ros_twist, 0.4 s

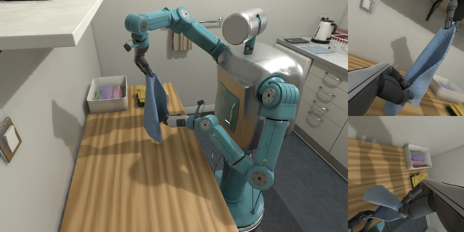R 494 -93 385, -45 27 -85, 32 -84 -44, 0, tips 15 39 125, 22 50 126, 4 46 125. L 426 -29 185, 15 -91 -38, -99 -15 -3, 0, tips 15 -37 125, 21 -51 126, 4 -50 127. Base. Camera 613 806 772, -21 -80 -56, -97 25 0

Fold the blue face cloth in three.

right_twist: {linear: {x: 0.018, y: -0.037, z: -0.022}, angular: {x: -0.06, y: -0.27, z: 0.38}}
right_gripper: {position: 0.000}
right_thumb: {thumb_x: 0.000, thumb_y: 0.000, thumb_z: 0.000}
right_index: {index_x: 0.000, index_y: 0.000, index_z: 0.000}
right_middle: {middle_x: 0.000, middle_y: 0.000, middle_z: 0.000}
left_twist: {linear: {x: 0.039, y: 0.068, z: 0.029}, angular: {x: 0.52, y: -0.05, z: -0.03}}
left_gripper: {position: 0.000}
left_thumb: {thumb_x: 0.000, thumb_y: 0.000, thumb_z: 0.000}
left_index: {index_x: 0.000, index_y: 0.000, index_z: 0.000}
left_middle: {middle_x: 0.000, middle_y: 0.000, middle_z: 0.000}
cmd_vel: {linear: {x: 0.000, y: 0.000}, angular: {z: 0.000}}
